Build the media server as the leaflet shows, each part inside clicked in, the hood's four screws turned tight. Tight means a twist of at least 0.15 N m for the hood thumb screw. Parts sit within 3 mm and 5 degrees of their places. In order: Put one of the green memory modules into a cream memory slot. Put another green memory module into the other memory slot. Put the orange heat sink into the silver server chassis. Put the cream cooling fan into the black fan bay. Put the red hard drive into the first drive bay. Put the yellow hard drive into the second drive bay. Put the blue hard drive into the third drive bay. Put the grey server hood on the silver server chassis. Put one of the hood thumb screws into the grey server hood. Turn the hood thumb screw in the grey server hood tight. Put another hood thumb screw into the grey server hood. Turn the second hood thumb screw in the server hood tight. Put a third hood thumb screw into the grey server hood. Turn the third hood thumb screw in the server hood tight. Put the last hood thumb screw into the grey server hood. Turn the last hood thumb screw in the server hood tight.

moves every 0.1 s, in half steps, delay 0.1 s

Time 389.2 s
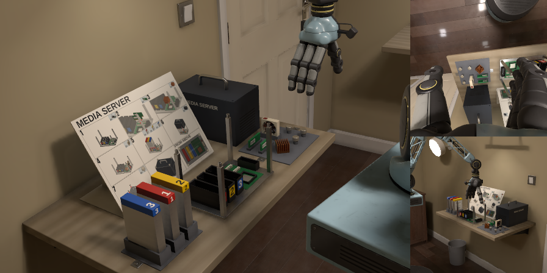C528 R572628574500600500427500432152t500408676i530590678m500590678r470590678e602488488

hold
R495506503500504500500t500503500i500497500m500497500r500497500
R488516508500512500500t500507500i500493500m500493500r500493500
R483524513500520500500t500510500i500490500m500490500r500490500
R481526514500522500500t500510499i500490499m500490499r500490499
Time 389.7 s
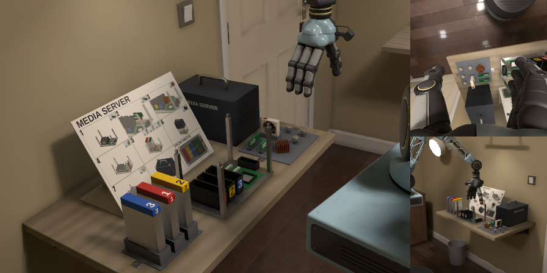C528 R571631576500600500423500436149t500413677i530585679m500585679r470585679e601489490

R476532517502526502500t500509499i500490499m500490499r500490499
R471538520502532502500t500508500i500490500m500490500r500490500
R469542522502534500500t500507500i500489500m500489500r500489500
R466544523502534500500t500507500i500489500m500489500r500489500
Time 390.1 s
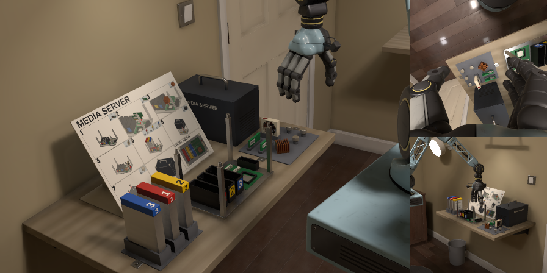C528 R565638580499600501411500455125t500423676i530572678m500572678r470572678e598493497

R467544521502536502500t500507500i500488500m500488500r500488500
R468542524502536502500t500507499i500489500m500489500r500489500
R469542522500536502500t500508499i500495500m500495500r500495500
R466542523500534502500t500509499i500495500m500495500r500495500
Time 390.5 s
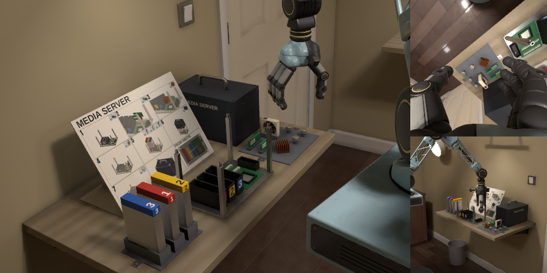C528 R558648585498600501402499481104t500431676i530558678m500558678r470558678e591499505

R466544523502534502500t500509500
R467544521502536502500t500503501i500497500m500497500r500497500
R467544521502536502500t500517501i500489500m500489500r500489500
R468544524502534502500t500501500i500499500m500499500r500499500
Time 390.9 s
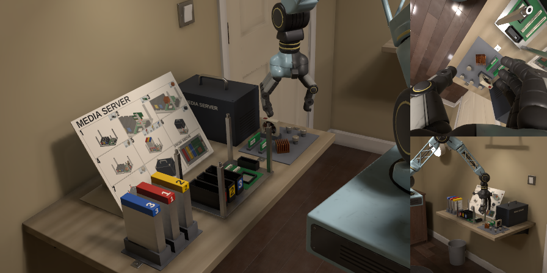C528 R552656590497600502400497504093t500439676i530555678m500555678r470555678e584506513

R468544524502534502500t500503499
R469542522500536502500t500498499
R469542522500536502500
R467544521502534502500
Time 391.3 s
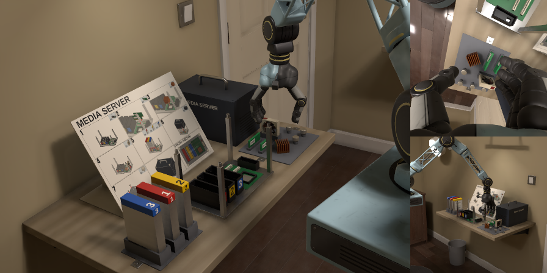C528 R544667595496600502406496535087t500443676i530554678m500554678r470554678e576513519

R471540520502530502500i500501500m500501500r500501500
R476532517500524502500
R483528513500520502500
R486526509502516502500
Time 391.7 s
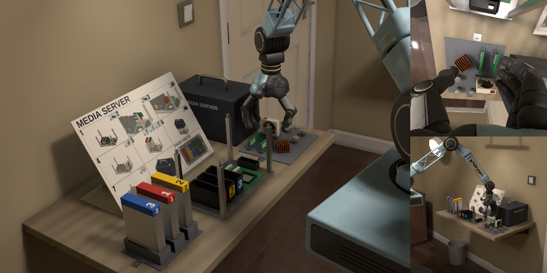C528 R538675600495600503416495554087t500443676i530554678m500554678r470554678e569520524

R490518506502510500500
hold
R500500500
R500498498500500500500
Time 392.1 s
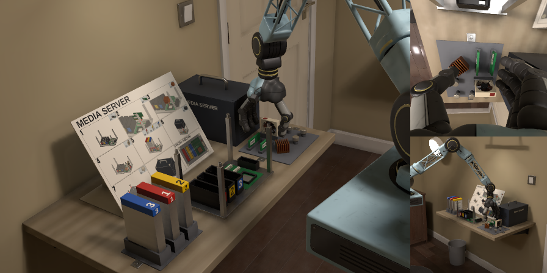C528 R536678601495600504420494559087t500443676i530554678m500554678r470554678e566524526

Rt500501500i500499500m500499500r500499500
R498500500t500504500i500496500m500496500r500496500
R500504500t500508500i500493500m500493500r500493500
R500504500t500510500i500490500m500490500r500490500
R500504500t500512500i500489500m500489500r500489500
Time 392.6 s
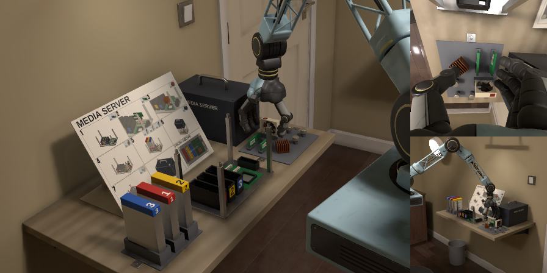C528 R536679601495600504420494559079t500448676i530550678m500550678r470550678e566524526

R500504500t500512500i500488500m500488500r500488500
R500504500t500512500i500488500m500488500r500488500
R500504500t500512500i500488500m500488500r500488500
R500504498t500512500i500488500m500488500r500488500
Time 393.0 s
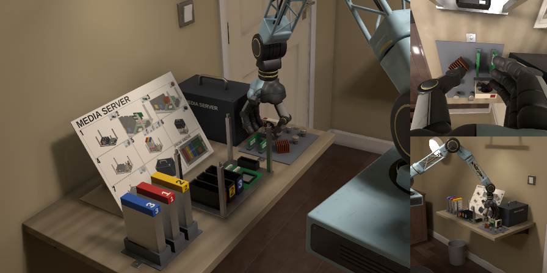C528 R536680601495600504420494559052t500461676i530536678m500536678r470536678e566524527

R498504498t500512500i500488500m500488500r500488500
R498504500t500512500i500488500m500488500r500488500
R500504500t500512500i500490500m500490500r500490500
R500504500t500511496i500494498m500494498r500494498
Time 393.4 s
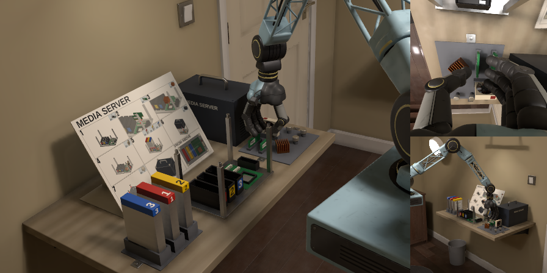C528 R536680601495600504420494559025t500474676i530522678m500522678r470522678e566525527

R500504500t500501500i500499500m500499500r500499500
R500504500t500501500i500498500m500498500r500498500
R500504500t500505499i500497500m500497500r500497500
R500504498t500520491i500489496m500489496r500489496
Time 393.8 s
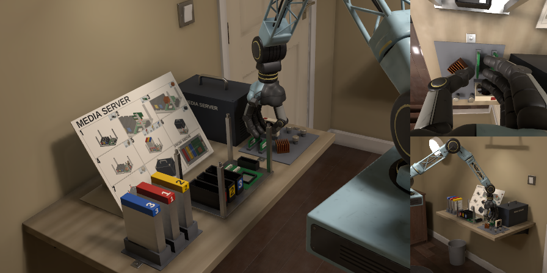C528 R536681601495600504420494559015t500479675i530518678m500518678r470518678e565525527

R500504498t500501501i500499500m500499500r500499500
R500504500t500505498i500497499m500497499r500497499
R500504500t500490505i500505502m500505502r500505502
R500504500t500493503
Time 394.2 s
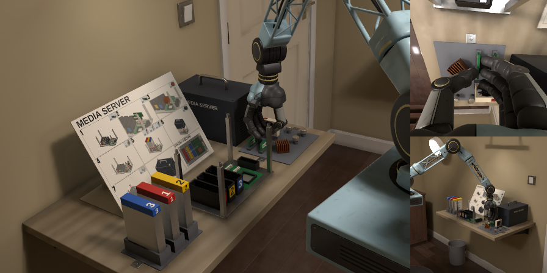C528 R536682601495600504420494559002t500488673i530514676m500514676r470514676e565526528

R500504500
R500504500
R500504500
R498504498
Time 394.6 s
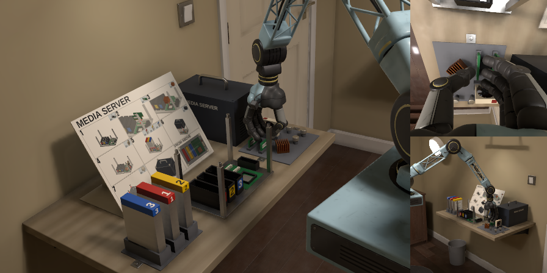C528 R536684601495600504420494559012t500481676i530517678m500517678r470517678e565527528

R498512498
R500524500
R500524500
R500512500
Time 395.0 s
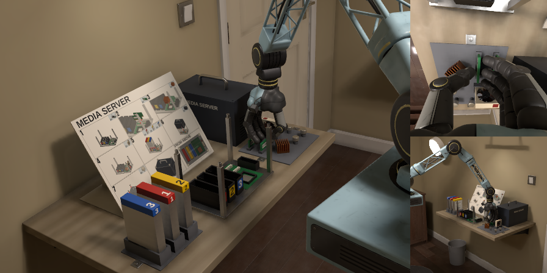C528 R536687600495600503420494559012t500481676i530517678m500517678r470517678e565528529

hold
hold
hold
Rt500503500i500497500m500497500r500497500
R500498500t500505500i500496500m500496500r500496500
